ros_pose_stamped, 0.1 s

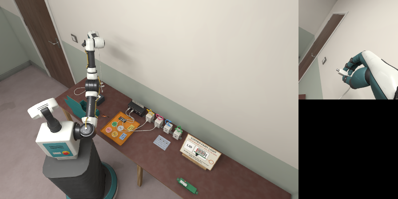R 686 -178 781, 56 25 -79, 74 28 62, 6, tips 15 36 125, 24 58 126, 6 55 125, -10 43 56, -22 42 51. Base. Camera -676 -497 1617, 65 -9 -76, -8 -100 4
pose: {position: {x: 0.6859, y: -0.1779, z: 0.7813}, orientation: {x: 0.531, y: 0.782, z: 0.277, w: 0.171}}
gripper: {position: 0.0055}
thumb: {thumb_x: 0.0151, thumb_y: 0.0361, thumb_z: 0.1247}
index: {index_x: 0.0236, index_y: 0.0579, index_z: 0.1256}
middle: {middle_x: 0.0057, middle_y: 0.0554, middle_z: 0.1247}
ring: {ring_x: -0.0100, ring_y: 0.0431, ring_z: 0.0557}
little: {little_x: -0.0219, little_y: 0.0416, little_z: 0.0509}
base: {forward: 0.0000, left: 0.0000, turn_left: 0.000}

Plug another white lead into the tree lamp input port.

pose: {position: {x: 0.6863, y: -0.1775, z: 0.7726}, orientation: {x: 0.531, y: 0.782, z: 0.278, w: 0.171}}
gripper: {position: 0.0000}
thumb: {thumb_x: 0.0185, thumb_y: 0.0637, thumb_z: 0.1125}
index: {index_x: 0.0210, index_y: 0.0441, index_z: 0.1200}
middle: {middle_x: 0.0052, middle_y: 0.0445, middle_z: 0.1191}
ring: {ring_x: -0.0101, ring_y: 0.0434, ring_z: 0.0556}
little: {little_x: -0.0212, little_y: 0.0408, little_z: 0.0516}
base: {forward: 0.0001, left: 0.0001, turn_left: 0.000}
